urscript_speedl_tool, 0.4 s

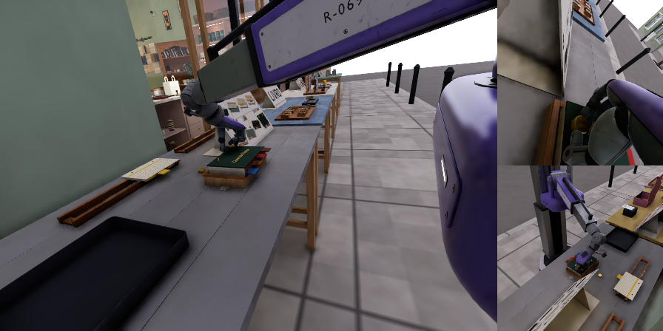R -85 244 735, 0 100 0, 69 0 72, 8, tips 18 29 105, 18 67 105, 7 36 86, -8 31 78, -18 32 70. Base. Camera 1107, -5 39 92, 99 12 0

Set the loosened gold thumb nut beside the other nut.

speedl(in_tool([0.002, 0.002, -0.001, 0.01, 0.00, -0.46]), a=5)
rq_move(255)
set_thumb([-0.002, 0.007, -0.008])
set_index([0.001, -0.016, -0.010])
set_middle([0.000, -0.004, -0.008])
set_ring([0.000, -0.002, -0.007])
set_little([0.002, -0.002, -0.009])
set_base([0.000, 0.000, 0.000])
